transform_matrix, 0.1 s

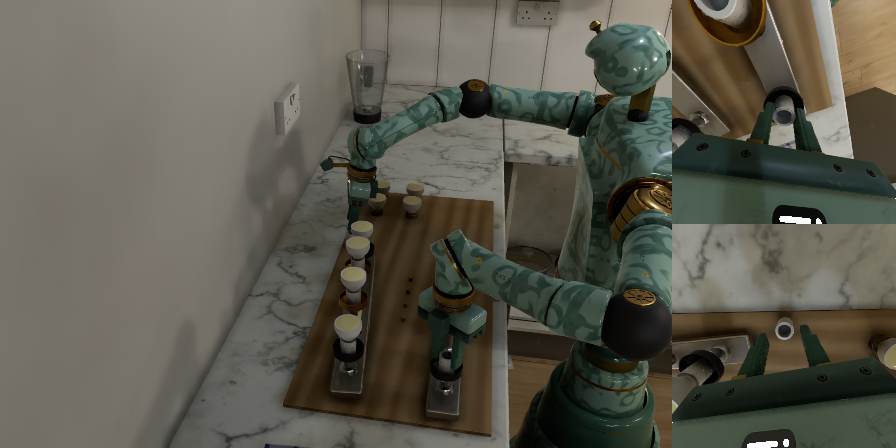R 636 -98 992, 16 4 -99, 20 -98 0, 45. L 374 383 1018, 0 0 -100, -82 58 0, 28. Base. Camera 373 1304 1821, 18 -84 -51, -98 -20 -1
right matrix: 0.966 0.199 0.163 0.636 0.195 -0.980 0.038 -0.098 0.168 -0.004 -0.986 0.992; gripper: 0.045
left matrix: -0.575 -0.818 0.000 0.374 -0.818 0.575 -0.005 0.383 0.004 -0.002 -1.000 1.018; gripper: 0.028
base: 0.000 0.000 0.000

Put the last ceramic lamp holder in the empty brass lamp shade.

right matrix: 0.966 0.199 0.166 0.637 0.195 -0.980 0.038 -0.098 0.170 -0.005 -0.985 0.990
left matrix: -0.876 -0.483 0.003 0.376 -0.483 0.876 0.002 0.385 -0.004 0.000 -1.000 1.016; gripper: 0.026
